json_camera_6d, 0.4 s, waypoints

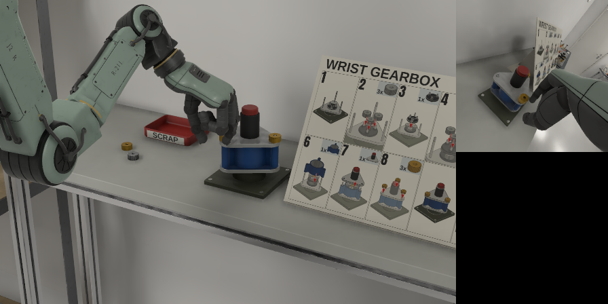R -27 -32 1511, 6 87 49, 97 7 -25, 16, tips 19 32 149, 20 80 150, 8 52 90, -13 49 80. Camera 708, 0 -91 -41
{"arm": {"position": [-0.027, -0.032, 1.511], "rotation": [0.253, -0.490, 0.834, 0.966, 0.073, -0.250], "gripper": 0.016, "thumb": [0.019, 0.032, 0.149], "index": [0.020, 0.080, 0.150], "middle": [0.008, 0.052, 0.090], "ring": [-0.013, 0.049, 0.080]}}

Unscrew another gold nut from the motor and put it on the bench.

{"arm": {"position": [-0.024, -0.038, 1.524], "rotation": [0.253, -0.490, 0.834, 0.966, 0.075, -0.249], "gripper": 0.015, "thumb": [0.019, 0.032, 0.148], "index": [0.021, 0.080, 0.150], "middle": [0.008, 0.052, 0.089], "ring": [-0.013, 0.049, 0.079]}}
